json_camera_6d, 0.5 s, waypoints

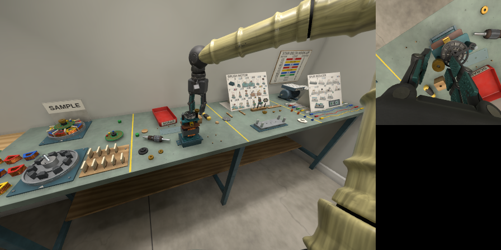R 47 -82 636, 0 84 54, -90 -24 37, 42. Base. Head -15 33. Camera 478, 0 -84 -54
{"arm": {"position": [0.047, -0.082, 0.636], "rotation": [-0.437, 0.488, -0.756, -0.899, -0.236, 0.368], "gripper": 0.042}, "base": [0.000, 0.000, 0.000], "head": [-0.270, 0.575]}

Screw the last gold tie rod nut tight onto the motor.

{"arm": {"position": [0.042, -0.102, 0.619], "rotation": [-0.335, 0.511, -0.792, -0.942, -0.180, 0.282], "gripper": 0.042}, "base": [0.000, 0.000, 0.000], "head": [-0.272, 0.575]}
